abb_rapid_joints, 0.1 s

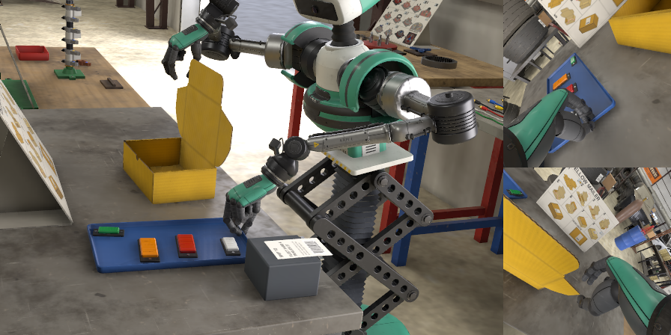R joints 95 46 -55 123 64 -109 55, 475 -143 249, 1 -14 -99, 100 8 -1, 28, tips 15 26 124, 23 68 125, 6 69 125, -10 40 66, -21 40 59. L joints 40 97 -46 123 64 -39 35, 467 357 18, 0 0 -100, -99 12 0, 0, tips 16 -39 124, 23 -52 125, 7 -51 124, -10 -42 56, -22 -42 51. Torso joints 182. Base. Camera 1019 1712 688, -36 -87 -34, -93 35 9
T_ROB_R: MoveAbsJ [95.1,46.2,-54.8,123.1,64.0,-108.7,55.5], vmax, fine, tool0;
T_ROB_R: g_MoveTo 27.8;
T_ROB_R: Set_thumb [14.8,25.6,124.0];
T_ROB_R: Set_index [23.3,68.2,125.1];
T_ROB_R: Set_middle [6.5,68.7,125.0];
T_ROB_R: Set_ring [-9.6,40.4,66.0];
T_ROB_R: Set_little [-21.0,39.6,59.3];
T_ROB_L: MoveAbsJ [39.8,96.7,-45.7,123.0,64.1,-39.2,35.1], vmax, fine, tool0;
T_ROB_L: g_MoveTo 0.0;
T_ROB_L: Set_thumb [15.6,-38.8,123.9];
T_ROB_L: Set_index [23.2,-52.0,124.5];
T_ROB_L: Set_middle [7.4,-51.1,124.3];
T_ROB_L: Set_ring [-10.3,-42.3,56.1];
T_ROB_L: Set_little [-22.0,-41.7,50.7];
Set_torso [182.1];
Set_base [0.0,0.0,0.0];

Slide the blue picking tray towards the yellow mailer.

T_ROB_R: MoveAbsJ [95.1,46.1,-54.9,123.1,63.9,-108.7,55.5], vmax, fine, tool0;
T_ROB_R: g_MoveTo 27.7;
T_ROB_R: Set_thumb [14.7,25.7,124.0];
T_ROB_R: Set_index [23.3,68.0,125.1];
T_ROB_R: Set_middle [6.5,68.5,124.8];
T_ROB_R: Set_ring [-9.7,40.5,66.0];
T_ROB_R: Set_little [-21.6,39.5,58.7];
T_ROB_L: MoveAbsJ [39.5,97.7,-46.3,124.2,63.9,-38.9,35.9], vmax, fine, tool0;
T_ROB_L: Set_thumb [15.6,-37.8,123.9];
T_ROB_L: Set_index [23.2,-53.0,124.5];
T_ROB_L: Set_middle [7.4,-52.1,124.3];
T_ROB_L: Set_ring [-10.3,-41.3,56.1];
T_ROB_L: Set_little [-21.7,-41.7,50.6];
Set_base [0.1,0.1,0.0];
